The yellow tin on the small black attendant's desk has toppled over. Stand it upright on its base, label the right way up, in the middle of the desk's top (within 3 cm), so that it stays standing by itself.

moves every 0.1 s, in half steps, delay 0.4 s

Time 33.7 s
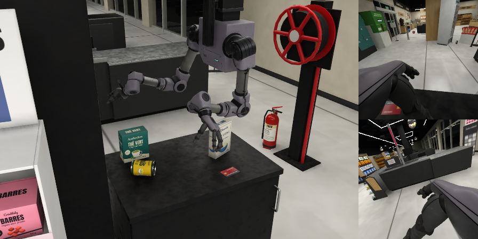C525 R387689738422562493492502600096t515488623i526605624m505606625r484606622l460602603e495671759 L526687586468587462423500563096t515512623i526395624m505394625r484394622l460398603e580675670

hold
R500494500 L500494500
R500480500e500482500 L500480500e500482500
R500464500e500464500 L500464500e500464500
R499452498e500454500 L500452500e499454498
R500448500e498454501 L500448500e496456498
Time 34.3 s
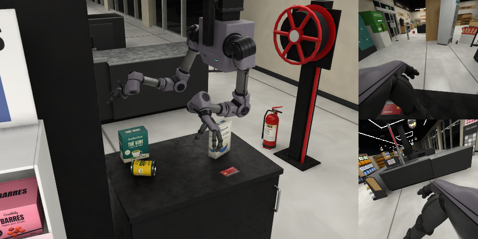C525 R387688738422562493492502600096t515488623i526605624m505606625r484606622l460602603e495671759 L526686586468587462423500564096t515512623i526395624m505394625r484394622l460398603e579675670

R500450500e498456501 L500452500e497458500
R500458500e500458500 L500458500e500458500
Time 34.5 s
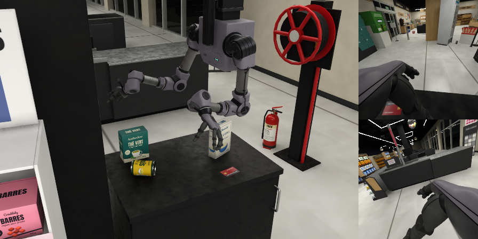C525 R387685738422562493492502600096t515488623i526605624m505606625r484606622l460602603e495667759 L526683586468587462423500564096t515512623i526395624m505394625r484394622l460398603e579671670

R500470500e502458499 L500468500e506458501
R500484500e503472497 Le506470501
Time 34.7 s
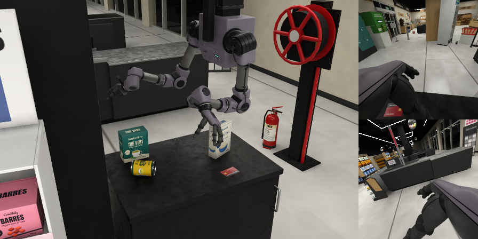C525 R387678738422562493492502600096t515488623i526605624m505606625r484606622l460602603e495662759 L526676586468587462423500564096t515512623i526395624m505394625r484394622l460398603e579667670

hold
hold
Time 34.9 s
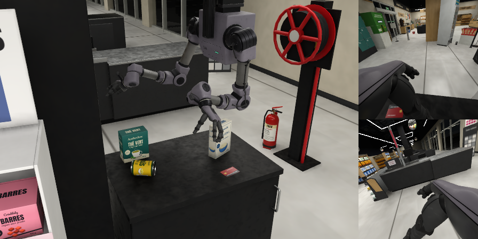C525 R387675738422562493492502600096t515488623i526605624m505606625r484606622l460602603e495658760 L526672586468587462423500563096t515512623i526395624m505394625r484394622l460398603e579662670

hold
hold
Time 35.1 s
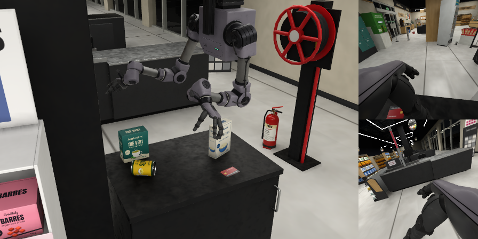C525 R387672738422562493492502600096t515488623i526605624m505606625r484606622l460602603e495654759 L526670586468587462423499563096t515512623i526395624m505394625r484394622l460398603e580658670

R492488499503498507500
R483476498508494514500
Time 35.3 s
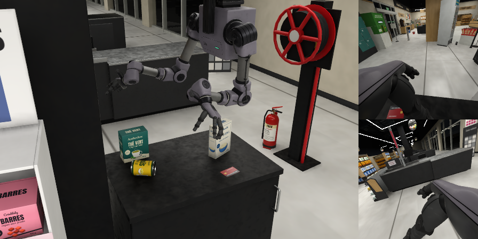C525 R387673738422562493492502600096t515488623i526605624m505606625r484606622l460602603e495655759 L526671586468587462423500563096t515512623i526395624m505394625r484394622l460398603e580658670

R479464496513490523500
R477454493517488527500
R477448490518486529500
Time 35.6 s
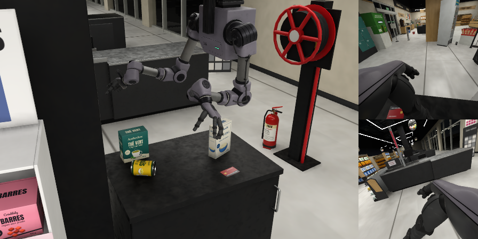C525 R387673738422562493492502600096t515488623i526605624m505606625r484606622l460602603e495655759 L526671586468587462423500563096t515512623i526395624m505394625r484394622l460398603e580659670

R477446488518484529500
R483444485519484531500
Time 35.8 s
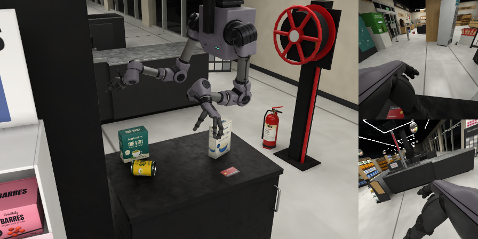C525 R384669738418557493490498599096t515488623i526605624m505606625r484606622l460602603e496655759 L526671586468587462423500563096t515512623i526395624m505394625r484394622l460398603e580659670

R488444482521484529500
R490446478523484528500
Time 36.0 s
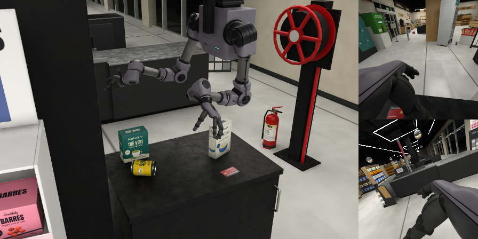C525 R381662736412547492484488598096t515488623i526605624m505606625r484606622l460602603e497655758 L526671586468587462423500563096t515512623i526395624m505394625r484394622l460398603e580659670

R490446475524482527500
R496448473524482527500
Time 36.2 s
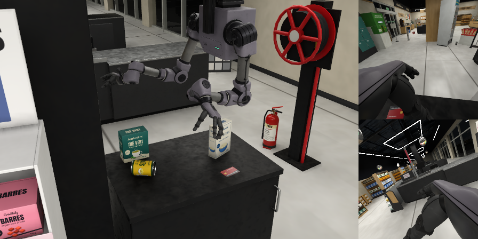C525 R379658735409540490481482596096t515488623i526605624m505606625r484606622l460602603e498656758 L526671586468587462423500563096t515512623i526395624m505394625r484394622l460398603e580659670

R500450472523482525500
R504454466524482524500
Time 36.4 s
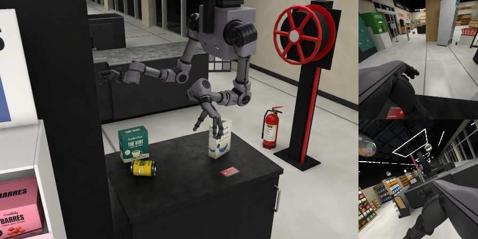C525 R378651733406532487478472593096t515488623i526605624m505606625r484606622l460602603e499656757 L526671586468587462423500563096t515512623i526395624m505394625r484394622l460398603e580658670

R505456465526482523500
R509458460528482521500
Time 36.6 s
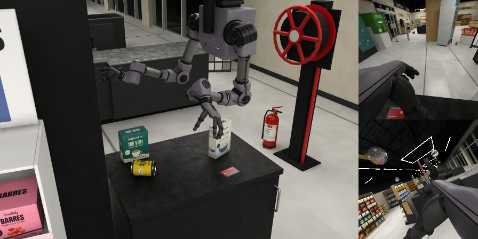C525 R377646730404524483475461589096t515488623i526605624m505606625r484606622l460602603e500656756 L526671586468587462423500563096t515512623i526395624m505394625r484394622l460398603e580658670

R511462460528482519500
R513466459528480519500
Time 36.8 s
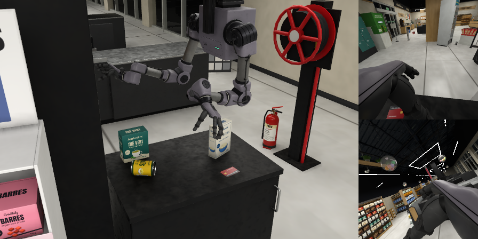C525 R377640727404517479473452583096t515488623i526605624m505606625r484606622l460602603e501657756 L526671586468587462423500563096t515512623i526395624m505394625r484394622l460398603e580658670

R515470457529480517500
R516476456530482515500
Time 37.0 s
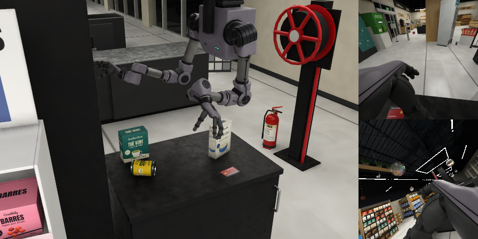C525 R378634722404511473472439574096t515488623i526605624m505606625r484606622l460602603e502657755 L526671586468587462423500563096t515512623i526395624m505394625r484394622l460398603e580659670

R518480455530482515500
R521486455531482513500
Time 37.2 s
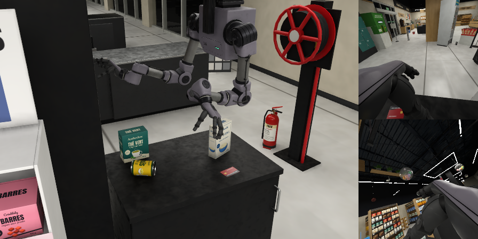C525 R379630717406508467471430565096t515488623i526605624m505606625r484606622l460602603e503658754 L526671586468587462423500563096t515512623i526395624m505394625r484394622l460398603e580659670

R522492457533482512500
R522496457533482509500
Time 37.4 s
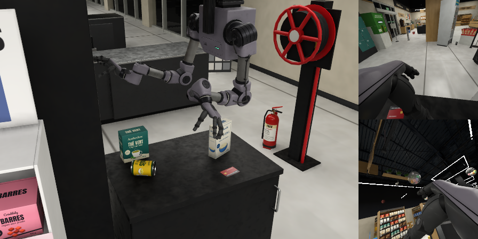C525 R380628713407507463471424558096t515488623i526605624m505606625r484606622l460602603e504658754 L526671586468587462423500563096t515512623i526395624m505394625r484394622l460398603e580659670

R520500458532482508500
R521504460535482508500
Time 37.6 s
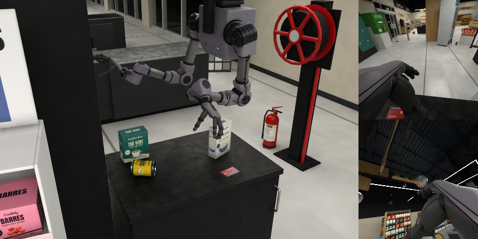C525 R382626708409507458472416547096t515488623i526605624m505606625r484606622l460602603e505658753 L526671586468587462423500563096t515512623i526395624m505394625r484394622l460398603e580659670

R523510461535484505500
R522516464535486505500
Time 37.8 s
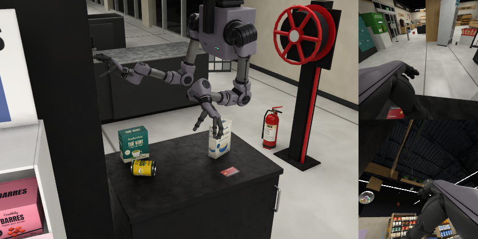C525 R385626702413510452473409531096t515488623i526605624m505606625r484606622l460602603e506658752 L526671586468587462423500563096t515512623i526395624m505394625r484394622l460398603e580659670

R522520467535486502500
R521524472536486500500
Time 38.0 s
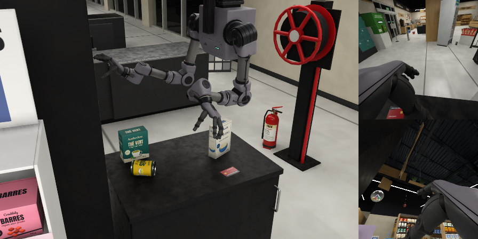C525 R387626699415512449474406521096t515488623i526605624m505606625r484606622l460602603e507659752 L526671586468587462423500563096t515512623i526395624m505394625r484394622l460398603e580659670

R521530475537488498500
R521534478536488497500
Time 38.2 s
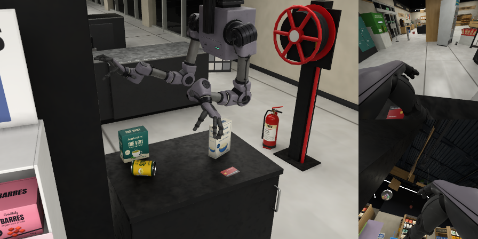C525 R390629694418519446475403504096t515488623i526605624m505606625r484606622l460602603e508659751 L526671586468587462423500563096t515512623i526395624m505394625r484394622l460398603e580659670

R521536481536490497500
R520538489536492497500
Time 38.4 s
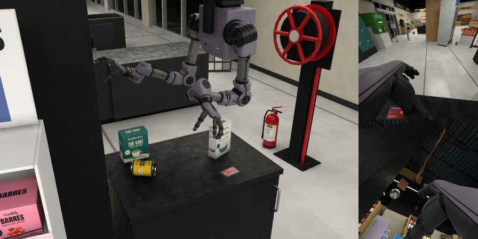C525 R392631691420524445476403493096t515488623i526605624m505606625r484606622l460602603e510659750 L526671586468587462423500563096t515512623i526395624m505394625r484394622l460398603e580659670

R519542495537492496500
R520544499538492493500
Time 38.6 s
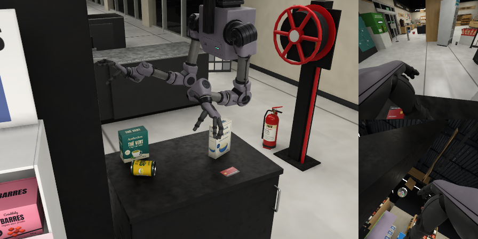C525 R394634689422532446476405479096t515488623i526605624m505606625r484606622l460602603e511659749 L526671586468587462423500563096t515512623i526395624m505394625r484394622l460398603e580659670

R518544503537494491500
R518546509537498488500
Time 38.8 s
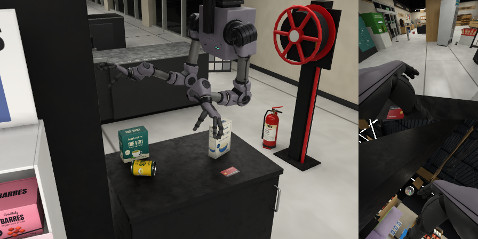C525 R397639687424540448475409466096t515488623i526605624m505606625r484606622l460602603e512660748 L526671586468587462423500563096t515512623i526395624m505394625r484394622l460398603e580659670

R518546513537498488500
R519544521537498488500
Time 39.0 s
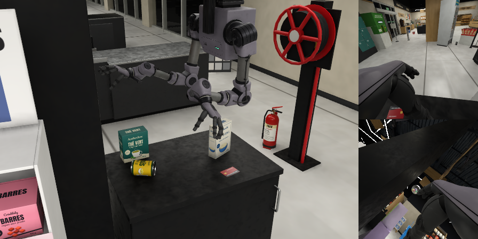C525 R399644687427548452475415453096t515488623i526605624m505606625r484606622l460602603e513660748 L526671586468587462423500563096t515512623i526395624m505394625r484394622l460398603e580659670

R518544526537500488500
R519544531537502486500
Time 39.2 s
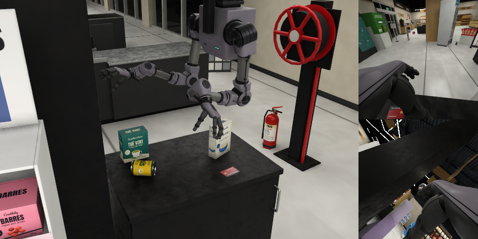C525 R401649688429557458473423442096t515488623i526605624m505606625r484606622l460602603e514660747 L526671586468587462423500563096t515512623i526395624m505394625r484394622l460398603e580659670

R522544534536504484500
R523540538534506485500
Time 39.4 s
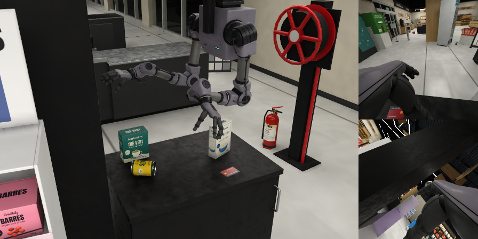C525 R403654689432565466470433432096t515488623i526605624m505606625r484606622l460602603e515660747 L526671586468587462423500563096t515512623i526395624m505394625r484394622l460398603e580659670

R521536539533506487500
R519528536528506487500
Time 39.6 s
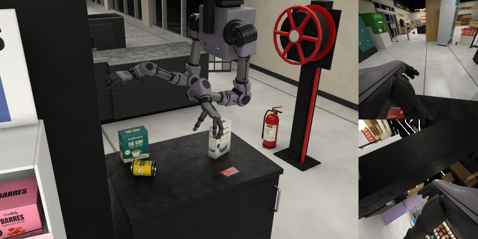C525 R405659693435572475468444424096t515488623i526605624m505606625r484606622l460602603e516660747 L526671586468587462423500563096t515512623i526395624m505394625r484394622l460398603e580659670

R515520529521506488500
R510512515512504493500
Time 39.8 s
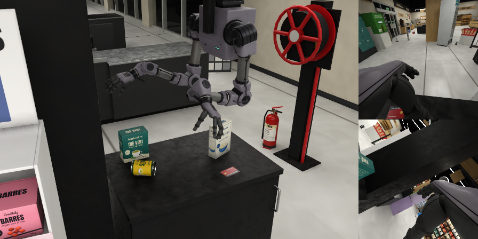C525 R407664697439578486463456418096t515488623i526605624m505606625r484606622l460602603e518660746 L526671586468587462423500563096t515512623i526395624m505394625r484394622l460398603e580659670

hold
R500500500
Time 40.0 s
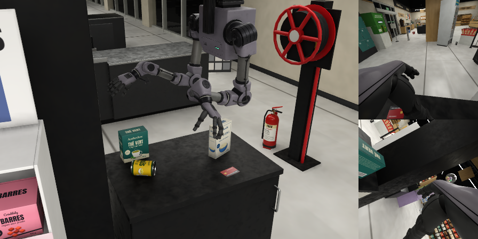C525 R410667702442582496460468414096t515488623i526605624m505606625r484606622l460602603e519660745 L526671586468587462423500563096t515512623i526395624m505394625r484394622l460398603e580659670

hold
hold
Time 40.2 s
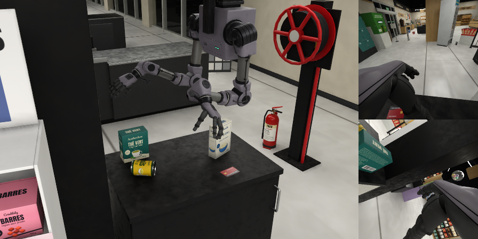C525 R412669705446584503457475413096t515488623i526605624m505606625r484606622l460602603e519660744 L526671586468587462423500563096t515512623i526395624m505394625r484394622l460398603e580659670

B500506504
B499517511
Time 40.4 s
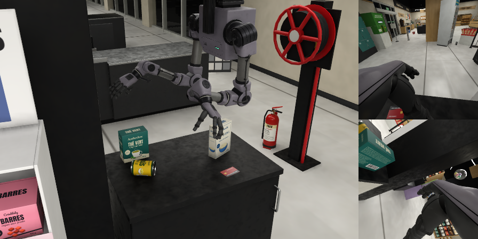C525 R412670705446584503457476413096t515488623i526605624m505606625r484606622l460602603e519660744 L526671586468587462423500563096t515512623i526395624m505394625r484394622l460398603e580659670

B497530520
B496542528
B495550534
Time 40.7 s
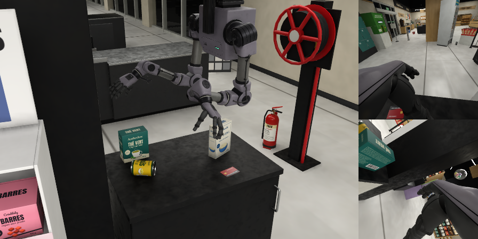C525 R412669705446584503457476413096t515488623i526605624m505606625r484606622l460602603e519660744 L526671586468587462423500563096t515512623i526395624m505394625r484394622l460398603e580658669

B494558540
B493564543
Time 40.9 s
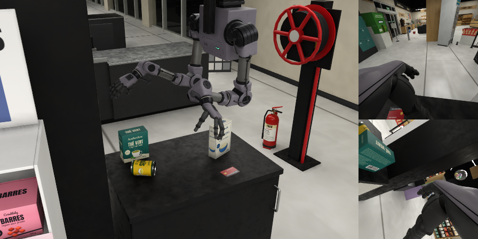C525 R413669698446584502459476412096t515488623i526605624m505606625r484606622l460602603e521660738 L530671582469587461421499562096t515512623i526395624m505394625r484394622l460398603e584658665

B493566544
B492566544
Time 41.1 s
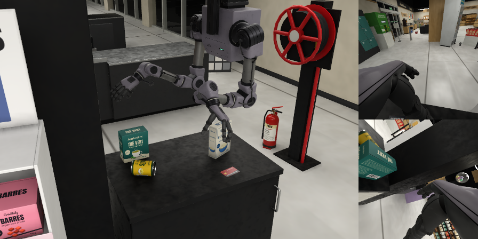C525 R419669684446584500462476410096t515488623i526605624m505606625r484606622l460602603e525660727 L541671573471587460419499558096t515512623i526395624m505394625r484394622l460398603e591658657

B492565544
B493560541
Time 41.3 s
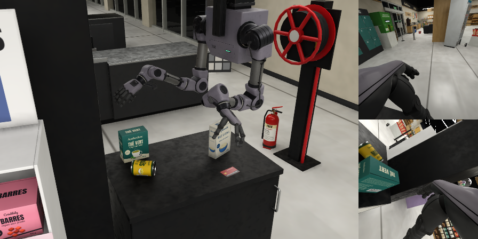C525 R427669664446584497468476408096t515488623i526605624m505606625r484606622l460602603e531660713 L556671561473587458415500553096t515512623i526395624m505394625r484394622l460398603e601658648

B495553536
L498500501 B496544530
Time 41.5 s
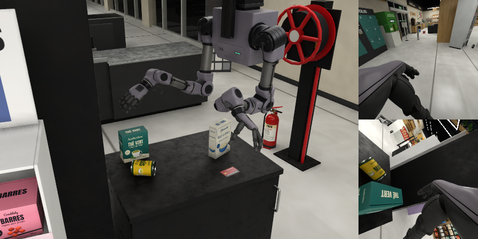C525 R437669644446584493474476406096t515488623i526605624m505606625r484606622l460602603e538660699 L572671549476587457412499548096t515512623i526395624m505394625r484394622l460398603e612658639

B497534523
B498522515
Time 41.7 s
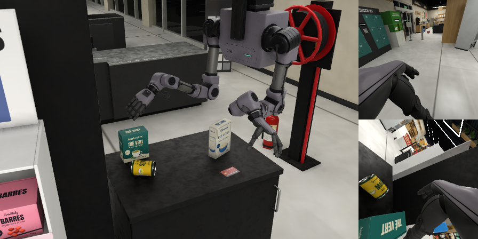C525 R449670624447584490480476405096t515488623i526605624m505606625r484606622l460602603e545660687 L590670538479587455409500542096t515512623i526395624m505394625r484394622l460398603e623659631

B499510507
hold
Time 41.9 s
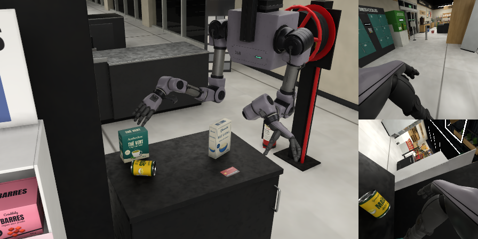C525 R459670610447584487485476404096t515488623i526605624m505606625r484606622l460602603e551660677 L604670531481587454407499538096t515512623i526395624m505394625r484394622l460398603e632659626

hold
hold
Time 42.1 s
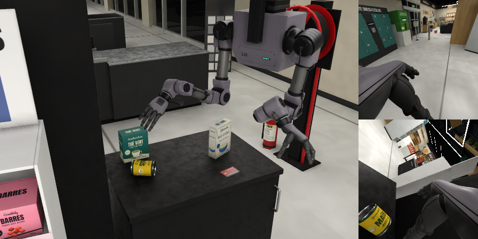C525 R465670601448584486488476404096t515488623i526605624m505606625r484606622l460602603e554660673 L613670527482587454406499535096t515512623i526395624m505394625r484394622l460398603e636659623

hold
hold
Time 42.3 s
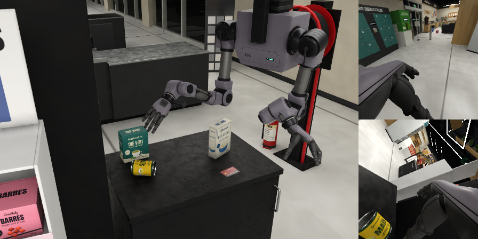C525 R467670599448584485488476404096t515488623i526605624m505606625r484606622l460602603e555660672 L615670526483587454406499534096t515512623i526395624m505394625r484394622l460398603e637659623

R496520498
R493542498
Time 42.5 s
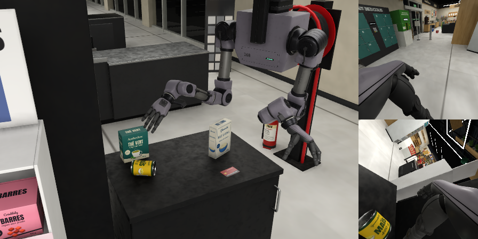C525 R466669600448584485488476404096t515488623i526605624m505606625r484606622l460602603e555660673 L614671526483587454406499534096t515512623i526395624m505394625r484394622l460398603e636659623

R490566498
R489580496500498500500
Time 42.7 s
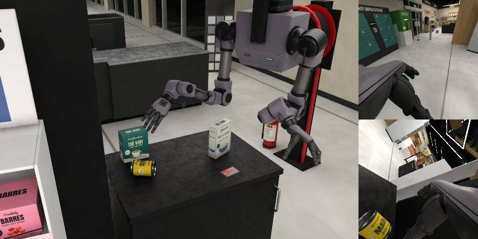C525 R466669600448584485488476404096t515488623i526605624m505606625r484606622l460602603e555660673 L614671526483587454406500534096t515512623i526395624m505394625r484394622l460398603e636659623

R488588494
R486584496
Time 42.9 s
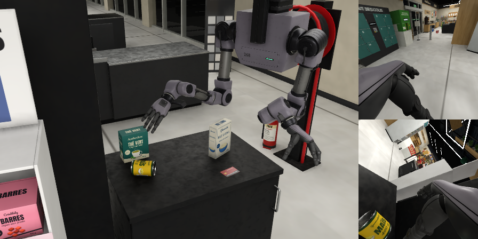C525 R466672599448584485488476404096t515488623i526605624m505606625r484606622l460602603e555660674 L614671526483587454406500534096t515512623i526395624m505394625r484394622l460398603e636659623

R489572496
R493552498
